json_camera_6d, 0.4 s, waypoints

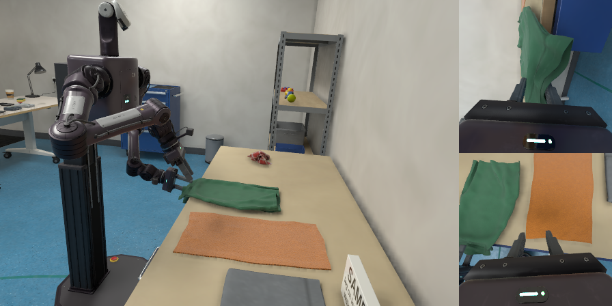R -149 82 1176, 47 83 30, 6 30 -95, 42. L -197 158 1526, 95 30 -4, -27 91 31, 38. Base. Camera 1417, 6 -95 -29
{"right": {"position": [-0.149, 0.082, 1.176], "rotation": [0.882, -0.463, -0.090, 0.062, 0.303, -0.951], "gripper": 0.042}, "left": {"position": [-0.197, 0.158, 1.526], "rotation": [-0.131, 0.286, -0.949, -0.274, 0.910, 0.311], "gripper": 0.038}, "base": [0.000, 0.000, 0.000]}

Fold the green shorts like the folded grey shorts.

{"right": {"position": [-0.149, 0.082, 1.176], "rotation": [0.882, -0.463, -0.090, 0.062, 0.302, -0.951], "gripper": 0.042}, "left": {"position": [-0.197, 0.158, 1.526], "rotation": [-0.140, 0.284, -0.949, -0.277, 0.909, 0.312], "gripper": 0.025}, "base": [0.001, 0.000, 0.000]}
